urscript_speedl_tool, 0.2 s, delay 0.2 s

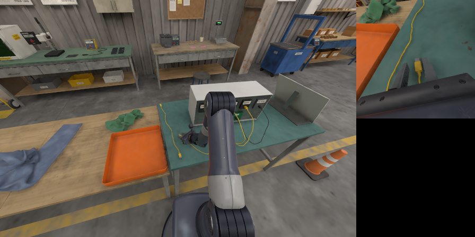R 24 730 551, -55 58 60, 73 -1 69, 33. Base. Head 0 45. Camera 760, 0 70 71, 100 0 0

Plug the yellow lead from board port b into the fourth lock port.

speedl(in_tool([-0.020, 0.005, 0.017, 0.00, 0.00, 0.00]), a=5)
rq_move(178)
set_base([0.000, 0.000, 0.00])
set_head([0.00, 0.00])
